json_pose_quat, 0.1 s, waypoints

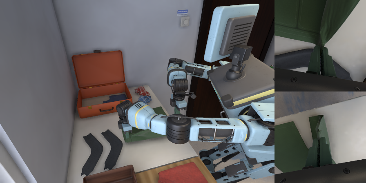R 382 4 163, 0 -1 -100, -40 92 -1, 2. L 672 130 76, 1 -1 -100, -41 91 -2, 4. Base. Camera 478 782 773, 16 -85 -50, -99 -16 -3
{"right": {"position": [0.382, 0.004, 0.163], "rotation": [0.001, -0.204, 0.979, -0.004], "gripper": 0.002}, "left": {"position": [0.672, 0.130, 0.076], "rotation": [0.005, -0.210, 0.978, -0.008], "gripper": 0.004}, "base": [0.000, 0.000, 0.000]}

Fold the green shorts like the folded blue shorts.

{"right": {"position": [0.381, 0.003, 0.164], "rotation": [0.003, -0.204, 0.979, -0.005], "gripper": 0.000}, "left": {"position": [0.672, 0.129, 0.075], "rotation": [0.004, -0.210, 0.978, -0.008], "gripper": 0.001}, "base": [0.006, -0.012, 0.000]}
